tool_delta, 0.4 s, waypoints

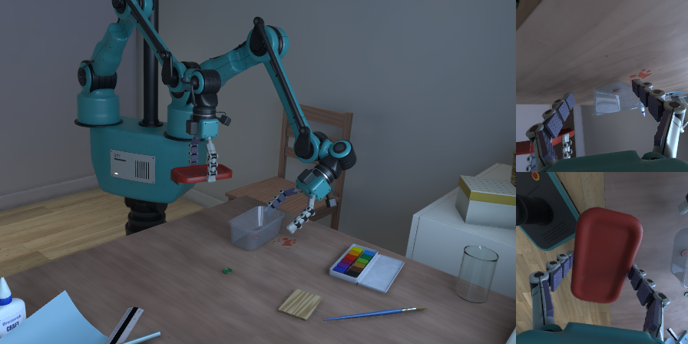R -128 436 1286, 0 100 -1, 54 0 -84, 95. L 90 519 1175, -66 66 -36, 48 0 -88, 106. Camera 543, 2 31 95, 100 -7 0

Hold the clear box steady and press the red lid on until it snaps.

R500499500500500500490 L483499510459489467500
